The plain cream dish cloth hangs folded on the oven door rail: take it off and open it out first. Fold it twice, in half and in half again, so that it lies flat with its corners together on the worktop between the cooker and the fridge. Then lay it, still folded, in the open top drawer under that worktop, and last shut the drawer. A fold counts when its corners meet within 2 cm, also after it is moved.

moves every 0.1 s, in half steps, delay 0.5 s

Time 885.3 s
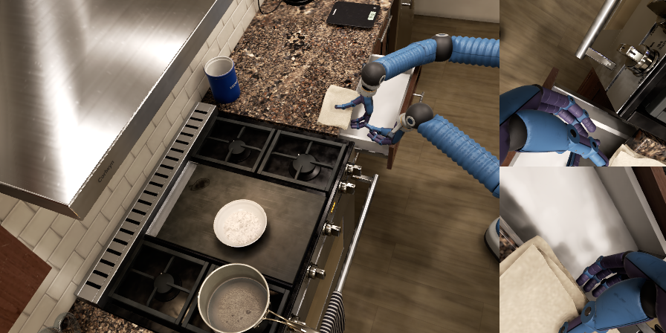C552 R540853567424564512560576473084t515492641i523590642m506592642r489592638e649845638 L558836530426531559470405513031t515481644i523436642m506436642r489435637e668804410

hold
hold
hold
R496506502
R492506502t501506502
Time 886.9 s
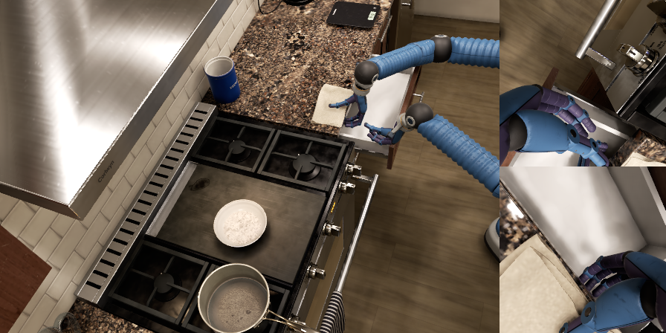C552 R534854570424564512560576474084t515491641i523590642m506592642r489592638e647844636 L558836530426531559470405513031t515481644i523436642m506436642r489435637e668804410

R500498500t502506502i500502500m500501500r500501500
R502492500t502505502i500503500m500502500r500502500
R504488498t502502504m500502500
R506484498
R510480496t501495497i500503500m500503500r500503500
R512478495t500492494i500502500m500502500r500502500
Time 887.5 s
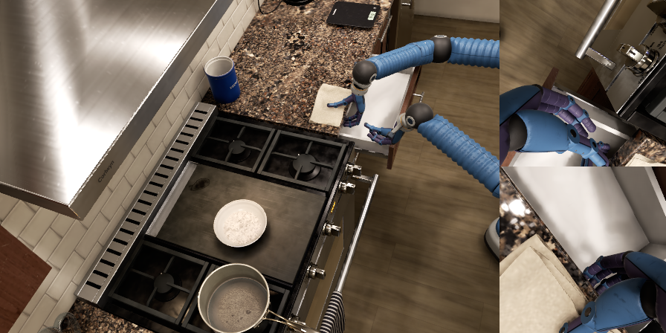C552 R533853571424564512560576473084t515492641i523591642m506592642r489592638e647844636 L558836530426531559470405513031t515481644i523436642m506436642r489435637e668804410

R512478495t499492496i500505500m500504500r500505500
R512478493t499500501m500503500
hold
R504492498t499498499
hold
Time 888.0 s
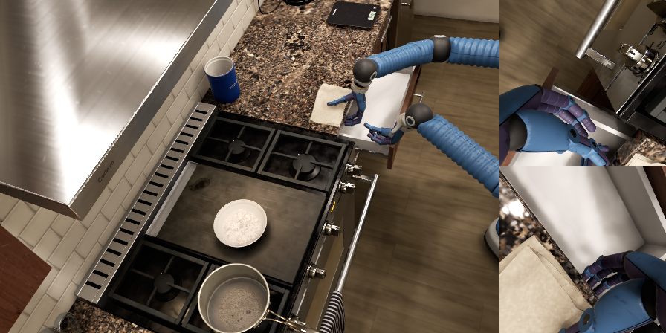C552 R534851570425565511560575473087t516492645i523594642m506594642r489595638e646843635 L558836530426532559470405513031t515481644i523436642m506436642r489435637e668804410

hold
R500500498t500502499i500497500m500498500r500497500
R496502496t500503502i500499500r500499500
R494504496t500503502i500496500m500496500r500496500
R494502496t500504502i500499500m500499500r500494500
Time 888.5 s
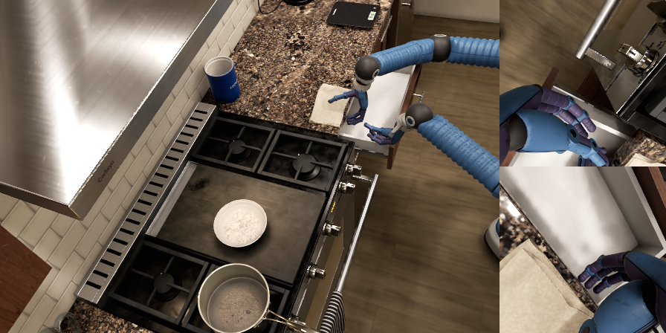C552 R536848569425565511560575473097t515486642i523599643m506598642r489599638e646842635 L558836530426532559470405513031t515481644i523436642m506436642r489435637e668804410

R494504496t500509502i500497500m500499500
R494504496t500495498m500497500r500499500
R498504498t500495497i500496500m500496500r500499500
R500502498t500496499
R502502498t500504500
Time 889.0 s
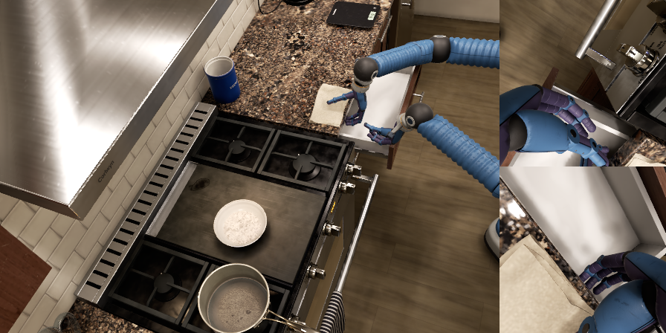C552 R534849569425565511560575473093t515487644i523596642m506595642r489596638e646843634 L558836530426532559470405513031t515481644i523436642m506436642r489435637e668804410

R504504498t500507502i500499500m500499500
R504504500t500511503i500496500m500497500
R502502500t500502499i500500499m500500499
R502502498t500502499i500498500m500499500r500496500
R502506498t500499496i500502500m500502500r500500499
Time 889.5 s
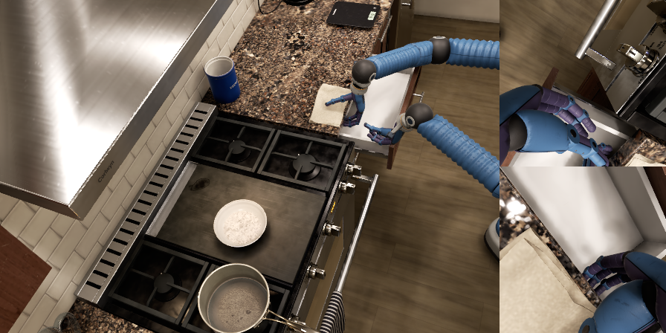C552 R533851569425565511560575473091t515485643i523592642m506591642r489592638e645844634 L558836530426532559470405513031t515481644i523436642m506436642r489435637e668804410

R502506500r500501500
R502504500t501501497m500501500
Rt501503499r500501500
R502502498t501504499
Rt501503499
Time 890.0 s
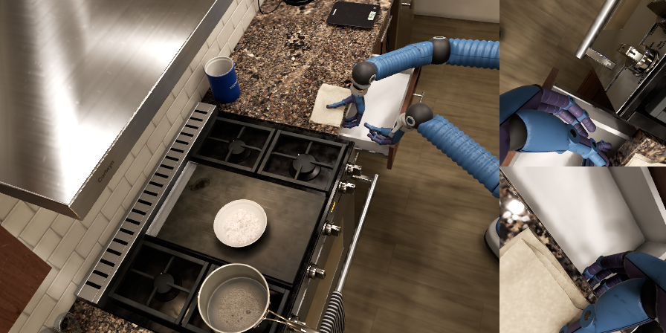C552 R533853569425565511560575473083t515492643i523589642m506590642r489590638e646844634 L558836530426532559470405513031t515481644i523436642m506436642r489435637e668804410

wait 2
R506502498t501504500
R510502496
R510504496
R510502496
R512502495t501505500
R512502493
